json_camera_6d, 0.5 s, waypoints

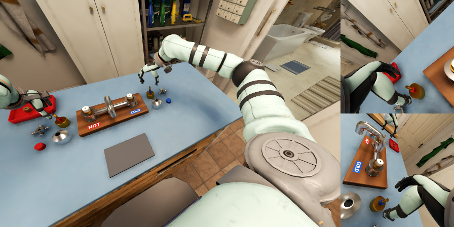R -104 -158 573, -8 60 79, -99 -17 3, 58, tips 12 4 104, 20 75 105, 5 75 105. L -461 -13 427, -8 61 79, 59 67 -45, 57, tips 12 -5 104, 20 -74 105, 5 -74 105. Base. Camera 467, 8 -60 -79
{"right": {"position": [-0.104, -0.158, 0.573], "rotation": [-0.150, 0.779, -0.608, -0.985, -0.171, 0.025], "gripper": 0.058, "thumb": [0.012, 0.004, 0.104], "index": [0.020, 0.075, 0.105], "middle": [0.005, 0.075, 0.105]}, "left": {"position": [-0.461, -0.013, 0.427], "rotation": [0.805, -0.429, 0.410, 0.588, 0.671, -0.452], "gripper": 0.057, "thumb": [0.012, -0.005, 0.104], "index": [0.020, -0.074, 0.105], "middle": [0.005, -0.074, 0.105]}, "base": [0.000, 0.000, 0.000]}

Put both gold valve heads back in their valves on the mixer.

{"right": {"position": [-0.111, -0.122, 0.618], "rotation": [-0.150, 0.779, -0.609, -0.985, -0.170, 0.026], "gripper": 0.044, "thumb": [0.012, 0.011, 0.104], "index": [0.020, 0.069, 0.105], "middle": [0.005, 0.070, 0.105]}, "left": {"position": [-0.465, 0.023, 0.473], "rotation": [0.801, -0.433, 0.413, 0.593, 0.667, -0.451], "gripper": 0.043, "thumb": [0.013, -0.012, 0.104], "index": [0.020, -0.069, 0.105], "middle": [0.005, -0.071, 0.105]}, "base": [0.000, 0.000, 0.000]}
